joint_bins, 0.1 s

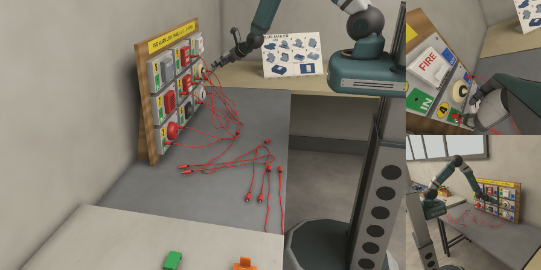R joints 18 41 116 -31 93, 659 -161 1069, 82 37 -45, 19 -90 -40, 12, tips 15 28 125, 15 66 126, 7 44 74. Torso joints 796. Base. Camera 155 1236 1442, 34 -83 -45, -93 -36 -4

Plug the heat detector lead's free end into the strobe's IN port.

128 142 128 91 122 31 128 129 128 128 128 128 128 128 128 128 128 128 128
